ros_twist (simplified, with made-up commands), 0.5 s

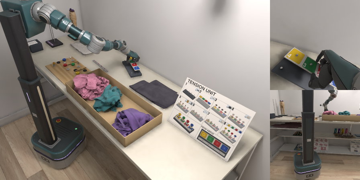R 538 -499 854, 4 5 -100, 74 -67 0, 27, tips 16 19 107, 17 76 108, 6 45 63, -10 43 56, -22 42 51. Base. Camera -912 -1323 1827, 70 39 -60, 48 -88 0

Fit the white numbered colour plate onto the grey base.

twist: {linear: {x: 0.000, y: 0.000, z: -0.008}, angular: {x: 0.00, y: 0.00, z: 0.00}}
gripper: {position: 0.012}
thumb: {thumb_x: 0.000, thumb_y: 0.000, thumb_z: 0.000}
index: {index_x: 0.000, index_y: 0.000, index_z: 0.000}
middle: {middle_x: 0.000, middle_y: 0.000, middle_z: 0.000}
ring: {ring_x: 0.000, ring_y: 0.000, ring_z: 0.000}
little: {little_x: 0.000, little_y: 0.000, little_z: 0.000}
cmd_vel: {linear: {x: 0.000, y: 0.000}, angular: {z: 0.000}}
